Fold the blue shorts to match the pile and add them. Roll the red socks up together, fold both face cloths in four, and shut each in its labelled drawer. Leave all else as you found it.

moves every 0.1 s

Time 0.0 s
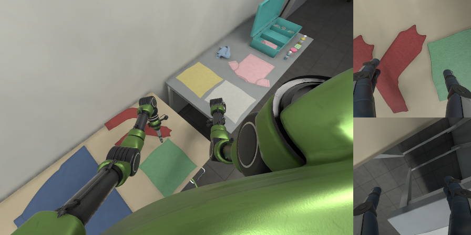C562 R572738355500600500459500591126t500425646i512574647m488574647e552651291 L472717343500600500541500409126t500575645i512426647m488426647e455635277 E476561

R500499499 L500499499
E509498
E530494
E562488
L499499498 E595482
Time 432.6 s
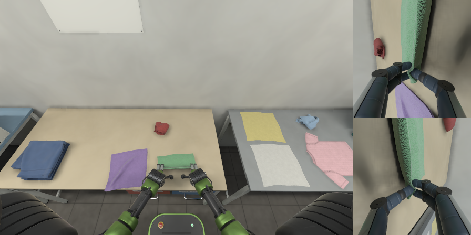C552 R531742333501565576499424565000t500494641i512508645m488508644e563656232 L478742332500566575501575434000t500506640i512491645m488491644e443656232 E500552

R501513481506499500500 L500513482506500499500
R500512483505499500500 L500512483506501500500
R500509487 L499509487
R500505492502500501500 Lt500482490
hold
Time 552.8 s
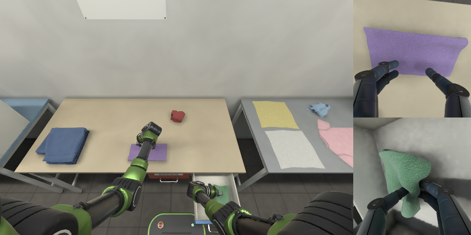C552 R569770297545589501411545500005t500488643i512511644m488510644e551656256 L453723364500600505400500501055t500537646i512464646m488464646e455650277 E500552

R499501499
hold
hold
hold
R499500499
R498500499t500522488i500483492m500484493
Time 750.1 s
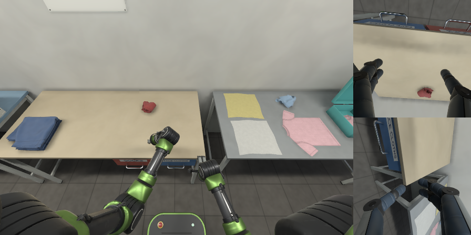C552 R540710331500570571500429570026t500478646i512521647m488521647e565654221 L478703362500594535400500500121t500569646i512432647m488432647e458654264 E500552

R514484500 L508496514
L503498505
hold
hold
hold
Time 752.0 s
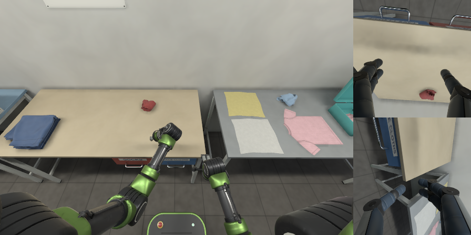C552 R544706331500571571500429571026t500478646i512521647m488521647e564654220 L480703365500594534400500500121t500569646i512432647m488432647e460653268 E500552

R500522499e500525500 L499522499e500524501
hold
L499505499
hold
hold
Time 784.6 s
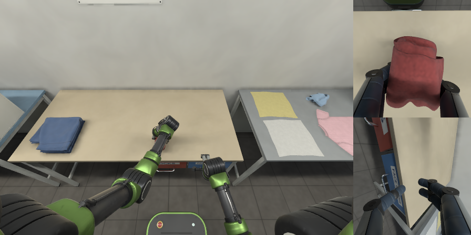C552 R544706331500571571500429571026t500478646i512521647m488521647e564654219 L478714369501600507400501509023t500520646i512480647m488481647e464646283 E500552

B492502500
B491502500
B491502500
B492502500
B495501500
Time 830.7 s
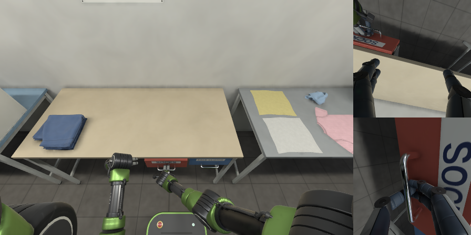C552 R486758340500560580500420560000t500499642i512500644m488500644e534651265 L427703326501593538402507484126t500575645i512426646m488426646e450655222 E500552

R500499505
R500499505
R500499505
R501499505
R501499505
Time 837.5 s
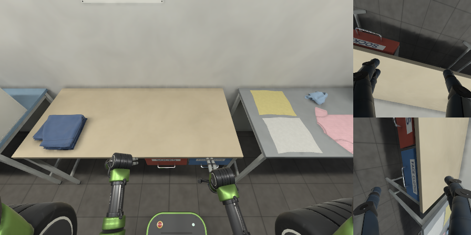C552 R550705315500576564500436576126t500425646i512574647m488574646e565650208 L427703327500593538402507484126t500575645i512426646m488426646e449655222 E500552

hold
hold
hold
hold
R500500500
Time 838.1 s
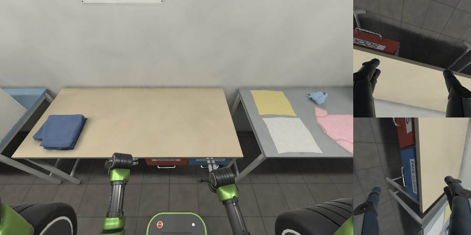C552 R550705315500576565500435576126t500425646i512574647m488574646e565650208 L427703327500593538402507484126t500575645i512426646m488426646e449655222 E500552

hold
R500500500
done
